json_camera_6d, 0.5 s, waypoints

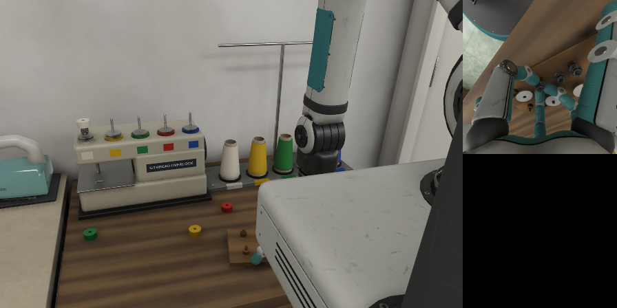R 150 191 763, -2 90 44, -16 -43 89, 13, tips 0 -15 132, 111 -36 131, 8 12 132, -8 11 132, -111 -36 131. Base. Camera 524, 2 -90 -44
{"arm": {"position": [0.150, 0.191, 0.763], "rotation": [-0.986, 0.053, -0.155, -0.162, -0.434, 0.886], "gripper": 0.013, "thumb": [0.000, -0.015, 0.132], "index": [0.111, -0.036, 0.131], "middle": [0.008, 0.012, 0.132], "ring": [-0.008, 0.011, 0.132], "little": [-0.111, -0.036, 0.131]}, "base": [0.000, 0.000, 0.000]}

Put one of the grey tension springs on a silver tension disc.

{"arm": {"position": [0.114, 0.135, 0.754], "rotation": [-0.987, 0.053, -0.155, -0.162, -0.434, 0.886], "gripper": 0.000, "thumb": [0.000, -0.011, 0.130], "index": [0.100, -0.032, 0.139], "middle": [0.007, 0.008, 0.130], "ring": [-0.007, 0.009, 0.130], "little": [-0.102, -0.034, 0.138]}, "base": [0.000, 0.000, 0.000]}
